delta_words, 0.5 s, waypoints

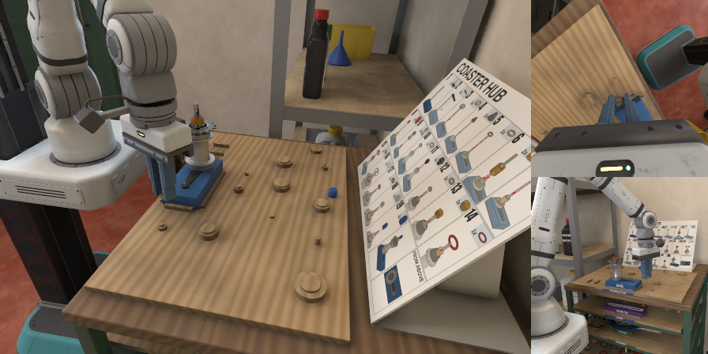R -155 303 443, 0 100 -1, -79 0 62, 16. Camera 1241, 2 52 85, 100 -4 0

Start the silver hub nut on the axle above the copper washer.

R right 19 up 88 away 88 ccw 16 close 6
